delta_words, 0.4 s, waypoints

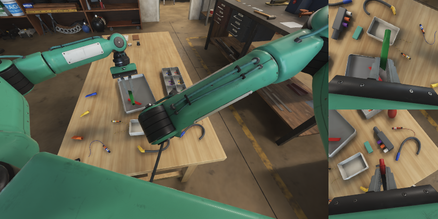R 12 422 264, 13 85 50, 97 0 -24, 12. L -169 427 472, 15 89 -42, -94 0 -35, 16. Base. Head 14 50. Camera 1313, 0 77 64, 100 0 0

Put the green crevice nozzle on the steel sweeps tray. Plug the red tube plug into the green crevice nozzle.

R left 66 away 15 tipaway 1 ccw 18 close 12 L right 30 up 3 near 25 cw 4 close 16 B500500500
